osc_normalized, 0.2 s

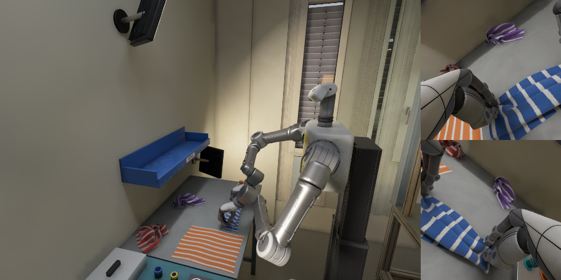R 481 -104 32, 0 0 -100, 100 0 0, 2, tips 17 40 134, 26 57 136, 6 61 135, -11 52 131. L 495 87 30, 1 0 -100, -100 0 -1, 0, tips 18 -47 132, 24 -62 135, 6 -62 135, -11 -58 131. Base. Camera 216 1178 831, 31 -91 -28, -95 -32 -1

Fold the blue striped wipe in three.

[-0.001, -0.008, 0.058, 0.000, 0.000, 0.000, 1.00, 0.000, 0.000, 0.000, 0.000, 0.000, 0.000, 0.000, 0.000, 0.000, 0.000, 0.000, 0.000, -0.003, 0.001, 0.061, -0.002, 0.016, -0.001, 0.99, 0.000, 0.000, 0.000, 0.000, 0.000, 0.000, 0.002, 0.008, 0.002, 0.000, 0.000, 0.000, 0.000, 0.000, 0.000]
